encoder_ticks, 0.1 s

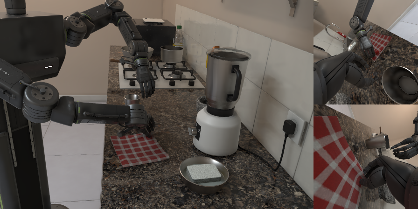R joints 61 -13 -85 45 114 -52 -114, 445 259 19, 21 48 -85, -78 61 15, 9, tips 12 29 104, 18 50 105, 3 50 106, -10 50 102, -23 52 92. L joints 51 112 -76 136 87 -27 -18, 335 361 130, 9 10 -99, -77 64 0, 30, tips 13 -18 104, 18 -60 105, 4 -61 105, -10 -61 102, -24 -63 92. Torso joints 823. Camera 1042 -517 569, -54 74 -40, 80 60 5
2742,1895,1083,2562,3347,1451,755,9,12,29,104,18,50,105,3,50,106,-10,50,102,-23,52,92,2629,3327,1186,3595,3040,1745,1841,30,13,-18,104,18,-60,105,4,-61,105,-10,-61,102,-24,-63,92,823

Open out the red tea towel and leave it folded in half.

2750,1904,1083,2581,3345,1451,771,8,13,28,105,18,49,105,3,50,106,-10,50,102,-23,52,92,2629,3327,1186,3595,3040,1745,1841,30,13,-18,104,18,-60,105,4,-61,105,-10,-61,102,-23,-63,92,823
